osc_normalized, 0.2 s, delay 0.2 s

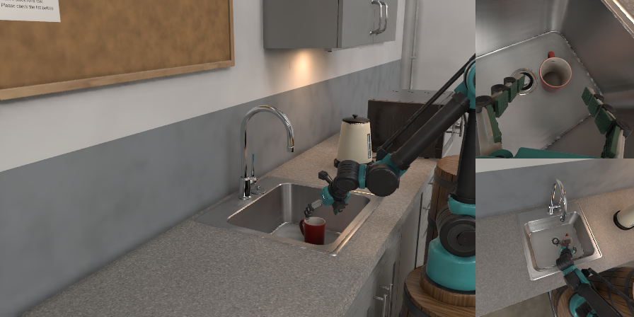R 183 -489 144, -41 -50 -77, -77 64 -1, 104. Camera 1576 58 782, -81 -52 -28, -53 85 -3

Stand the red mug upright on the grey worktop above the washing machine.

[-0.068, -0.082, -0.164, 0.000, 0.000, 0.000, -0.80]
